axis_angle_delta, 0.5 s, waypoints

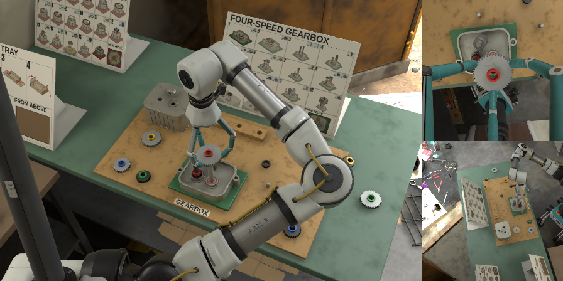R 499 -279 170, 0 0 -100, -88 -47 0, 61, tips 0 -36 199, 33 19 199, -31 19 199. Base. Camera -278 -378 1157, 64 7 -77, 3 -100 -7

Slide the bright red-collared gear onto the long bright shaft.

position: 0.1 -0.1 -5.0; gripper: 4.7; thumb: 0.0 1.9 -0.4; index: -2.4 -1.7 -0.7; middle: 2.4 -1.4 -0.7
base: 0.0 0.0 0.0
